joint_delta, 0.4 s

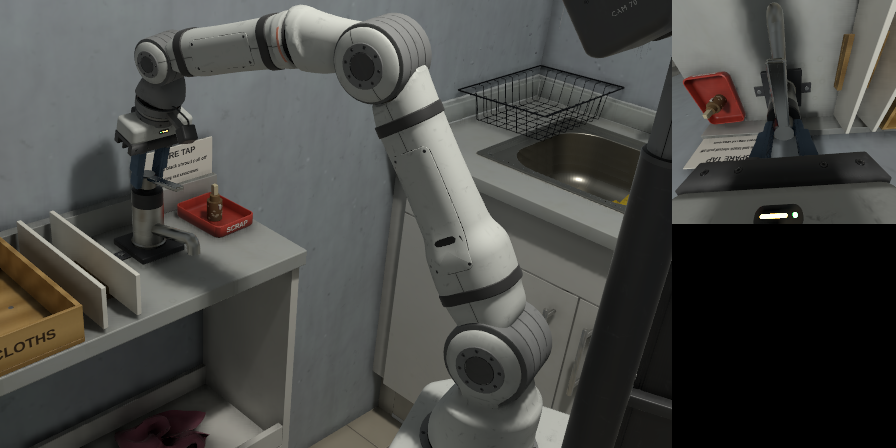R joints 9 27 82 -4 57 13, 684 -107 133, 25 -9 -97, 34 94 0, 29. Torso joints 370. Camera -69 909 724, 33 -82 -47, -91 -41 7

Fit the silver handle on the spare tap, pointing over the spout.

R501503495501516498471 T499
